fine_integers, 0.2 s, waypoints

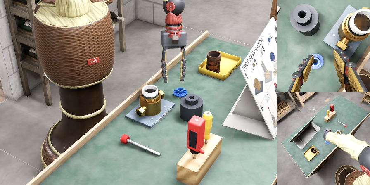R 660 135 101, 23 -14 -96, -48 -88 2, 52. Camera 1897 -739 1102, -71 41 -58, 52 85 -3
66049,13476,10098,29410,-7407,3926,5223

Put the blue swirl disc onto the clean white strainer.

66126,15409,8179,30216,-7333,1626,5222
